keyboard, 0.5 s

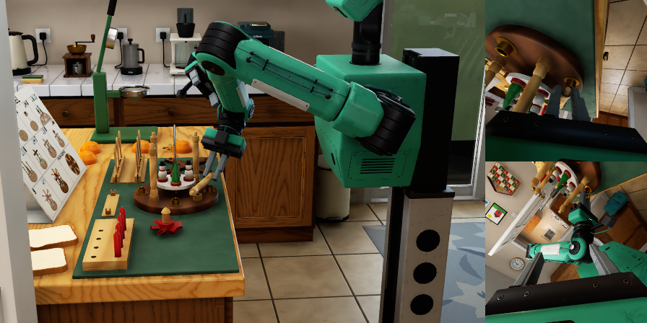R -106 388 1874, 16 22 -96, 58 77 27, 80. L -80 563 1646, -33 75 -57, 93 18 -31, 18. Base. Camera 632, 0 30 95, 100 -1 0

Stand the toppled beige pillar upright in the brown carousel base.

L> d12 r67 w24 i29 q1 l9 x9
